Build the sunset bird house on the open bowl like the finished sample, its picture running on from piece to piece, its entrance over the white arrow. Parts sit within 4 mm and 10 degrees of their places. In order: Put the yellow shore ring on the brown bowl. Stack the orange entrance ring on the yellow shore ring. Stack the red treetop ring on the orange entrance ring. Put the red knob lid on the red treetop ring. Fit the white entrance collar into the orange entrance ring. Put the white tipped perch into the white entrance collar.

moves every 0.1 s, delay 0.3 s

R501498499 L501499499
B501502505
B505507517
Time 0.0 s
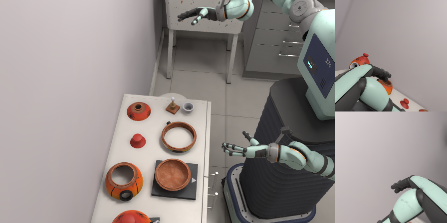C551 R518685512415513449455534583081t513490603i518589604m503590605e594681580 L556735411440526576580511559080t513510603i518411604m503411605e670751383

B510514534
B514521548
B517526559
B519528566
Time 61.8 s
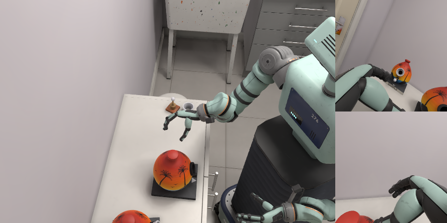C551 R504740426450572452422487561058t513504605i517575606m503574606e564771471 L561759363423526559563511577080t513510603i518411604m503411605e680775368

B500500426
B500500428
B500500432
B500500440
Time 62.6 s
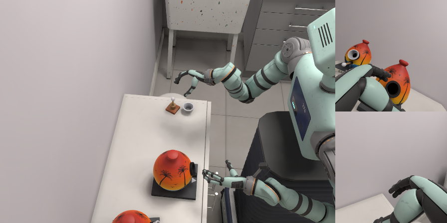C551 R514740480435572476454487588058t513504605i517575606m503574606e587771497 L541759400454526585589511545080t513510603i518411604m503411605e651775355

hold
hold
hold
hold
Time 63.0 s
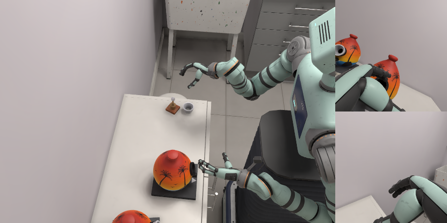C551 R519740489433572481460487591058t513504605i517575606m503574606e594771502 L539759407460526588592511538080t513510603i518411604m503411605e644775354

hold
R497491509500499500500t500497500i500503500m500504500 L500499489
R493487517500498499500 L499499476
R493504521499494496500 L498499466
R495526522499491494500e519501536 L497499460
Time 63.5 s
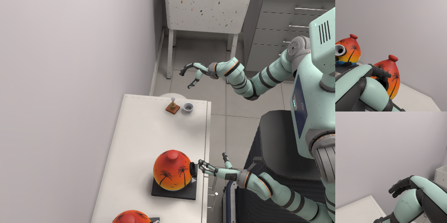C551 R518740489433572481460487591058t513504605i517575606m503574606e594771501 L539759407460526588592511538080t513510603i518411604m503411605e644775354

R502540518500490493500e531503542 L497498457
R508546512500489493500e537503536 L497498456
R512548505500489492500e538502529 L498498459
R515546499500489492500e535501522 L498499465
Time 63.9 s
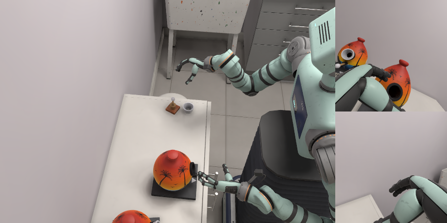C551 R515743497439575475452490587063t513501605i517577606m503578606e596770510 L538759393461526588592511538080t513510603i518411604m503411605e643769338

R516541494500490494500e530501515 L498499472
R516537491500492495500e525502509 L499499480
R512530490500495496500e517502503 L499498490
R507522491e510502499 L500499497
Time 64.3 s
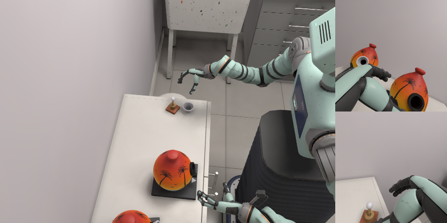C551 R520764499453581466438496578064t513501605i517578606m503578606e612771523 L536759375461526588592511538080t513510603i518411604m503411605e642754317

R503511494
hold
hold
hold
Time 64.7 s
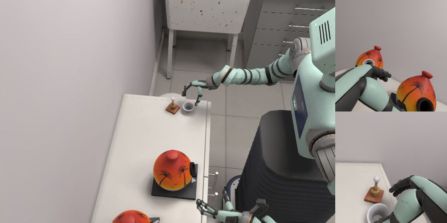C551 R525779494460584463432500573064t513501605i517578606m503578606e620772524 L535759369460526588592511538080t513510603i518411604m503411605e641747311

hold
hold
R501498501 L503497501
R501498502
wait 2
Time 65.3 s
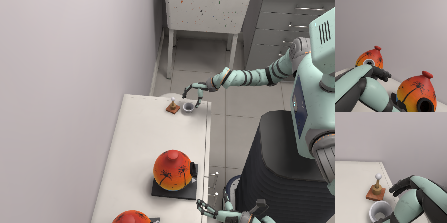C551 R525779494460584463432500573064t513501605i517578606m503578606e620773524 L535759369460526588592511538080t513510603i518411604m503411605e641747311

R501499500
hold
R501504499
R500510498
R499512497
R498512497
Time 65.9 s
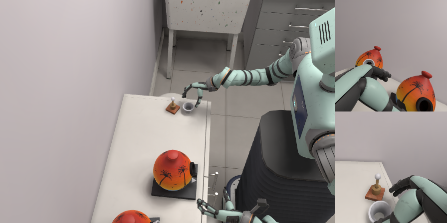C551 R525779494460584463432500573064t513501605i517578606m503578606e621772524 L535759369460526588592511538080t513510603i518411604m503411605e641747311

R498510497
R499507498
R499504499
R500502500
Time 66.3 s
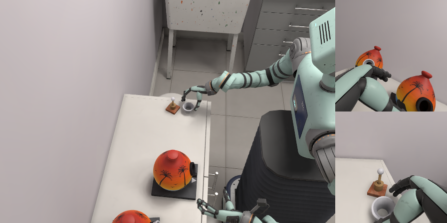C551 R524785493460584463432500573064t513501605i517578606m503578606e622773523 L535759369460526588592511538080t513510603i518411604m503411605e641747311

R501500500
R501499500
hold
hold
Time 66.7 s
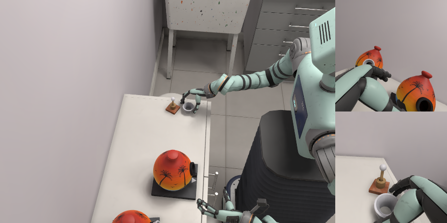C551 R524788492460584463432500573064t513501605i517578606m503578606e622773523 L535759369460526588592511538080t513510603i518411604m503411605e641747311

Rt500504500i500497500m500495500
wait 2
Rt500504500i500497500m500495500
Ri500497500m500495500
Rt500504500m500495500
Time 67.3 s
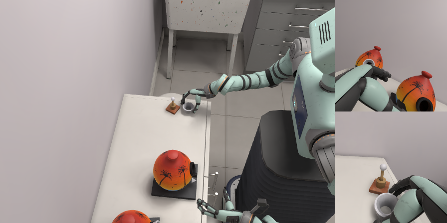C551 R524788492460584463432500573057t513504605i517575606m503573606e622773523 L535759369460526588592511538080t513510603i518411604m503411605e641747311

Rt500503500i500497500m500495500
Rt500504500i500497500m500495500
Ri500497500m500494500
Rt500504500i500497500m500497500
Rt500499500i500496500m500500499
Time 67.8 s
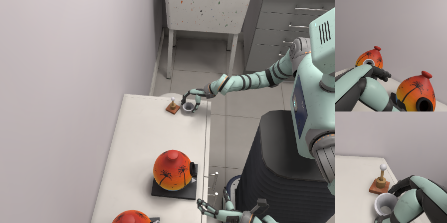C551 R524788492460584463432500573048t513509605i517571606m503567606e622773523 L535759369460526588592511538080t513510603i518411604m503411605e641747311

Ri500496500
Ri500495500
Ri500498500
Rt500508499i500496499m500498500
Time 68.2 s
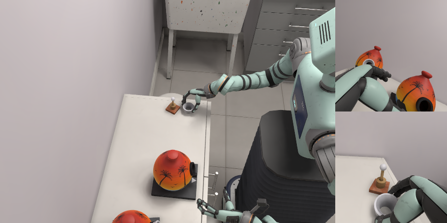C551 R524788492460584463432500573045t513509605i517568606m503566606e622773523 L535759369460526588592511538080t513510603i518411604m503411605e641747311

Rt501517498i500492498m500495499
Rt501523497i500487498m500493499
Rt501520497i500487498
R501497500t501521496i500485497m500491498
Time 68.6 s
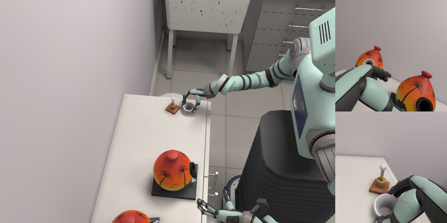C551 R524788492460584463432500573044t513509605i517566605m503565605e622773523 L535759369460526588592511538080t513510603i518411604m503411605e641747311

R501494500
R501491500
R501489501t502521496
R501487501
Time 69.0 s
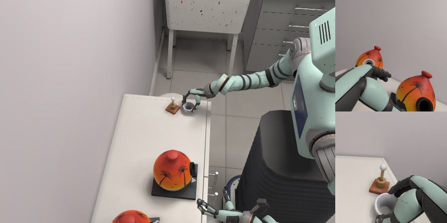C551 R524787492460584463432500573041t513511604i518565605m503564605e622773523 L535759369460526588592511538080t513510603i518411604m503411605e641747311

R501487500
R501490500e495498502
hold
hold
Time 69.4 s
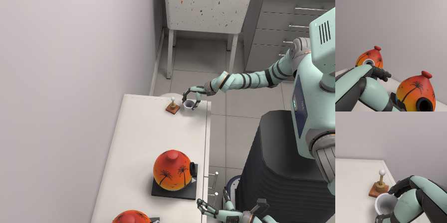C551 R524783492460584463432500573041t513511604i518564605m503564605e620773522 L535759369460526588592511538080t513510603i518411604m503411605e641747311

hold
hold
R497487498501499501500
R493476493502498502500
R492471483504496505500
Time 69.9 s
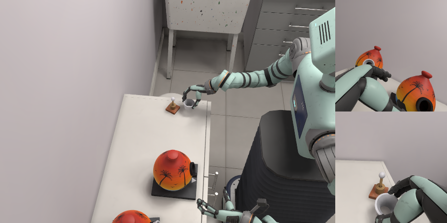C551 R524782492460584463432500573041t513511604i518564605m503564605e619773523 L535759369460526588592511538080t513510603i518411604m503411605e641747311

R494471474506494509500
R498475467507492512500e486498495
R501479465508491513500e488498498
R503483464509491513500e490498497
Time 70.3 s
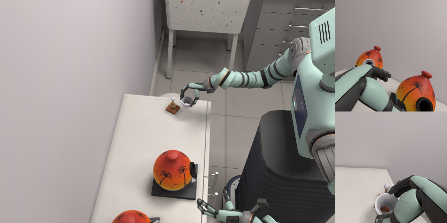C551 R520772487457583465429493570041t513511604i518564605m503564605e614773520 L535759369460526588592511538080t513510603i518411604m503411605e641747311

R504486463509490513500
R505487462508490513500
R506489462508490513500e489498495
R507490462508490513500e487497496
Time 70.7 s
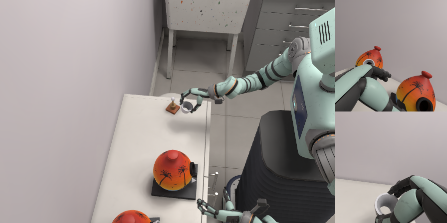C551 R520764471446579470424470557040t513511604i518564605m503564605e608773518 L535759369460526588592511538080t513510603i518411604m503411605e641747311

R508492462508491513500e487497495
R508493462508491513500
R508494463509490513500
R509496463509490512500e485495492
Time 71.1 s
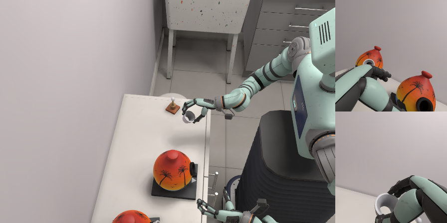C551 R521759454436571472425448541040t513511604i518564605m503564605e603772516 L535759369460526588592511538080t513510603i518411604m503411605e641747311

R509496463508490512500e483495491
R509497463508490513500e483494490
R510498463508491513500e483494488
R511499463508490513500
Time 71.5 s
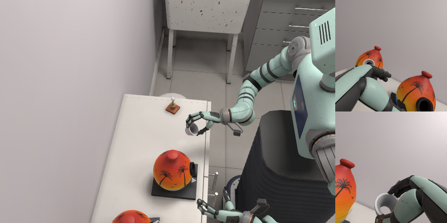C551 R524757437427562472432430522040t513511604i518564605m503564605e597770512 L535759369460526588592511538080t513510603i518411604m503411605e641747311

R511501463509490513500
R511503464509490512500
R512505465508491512500e484492484
R513509466507492510500
